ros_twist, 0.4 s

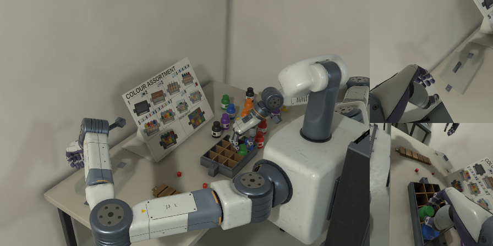R 442 -195 849, 2 1 -100, 50 87 2, 22, tips 15 27 124, 23 65 125, 6 63 125, -10 43 56, -22 41 51. L 615 370 971, 0 0 -100, -100 0 0, 30, tips 15 -24 124, 21 -69 126, 4 -69 125, -12 -70 122, -28 -72 109. Base. Camera -392 857 1833, 62 -56 -55, -68 -73 -2

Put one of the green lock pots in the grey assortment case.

right_twist: {linear: {x: 0.000, y: 0.000, z: 0.023}, angular: {x: 0.00, y: 0.00, z: 0.00}}
right_gripper: {position: 0.029}
right_thumb: {thumb_x: -0.004, thumb_y: -0.047, thumb_z: 0.011}
right_index: {index_x: 0.001, index_y: 0.026, index_z: 0.004}
right_middle: {middle_x: -0.001, middle_y: 0.028, middle_z: 0.007}
right_ring: {ring_x: 0.000, ring_y: 0.000, ring_z: 0.000}
right_little: {little_x: 0.000, little_y: 0.000, little_z: 0.000}
left_twist: {linear: {x: 0.000, y: 0.000, z: 0.000}, angular: {x: 0.00, y: 0.00, z: 0.00}}
left_gripper: {position: 0.030}
left_thumb: {thumb_x: 0.000, thumb_y: 0.000, thumb_z: 0.000}
left_index: {index_x: 0.000, index_y: 0.000, index_z: 0.000}
left_middle: {middle_x: 0.000, middle_y: 0.000, middle_z: 0.000}
left_ring: {ring_x: 0.000, ring_y: 0.000, ring_z: 0.000}
left_little: {little_x: 0.000, little_y: 0.000, little_z: 0.000}
cmd_vel: {linear: {x: 0.000, y: 0.000}, angular: {z: 0.000}}
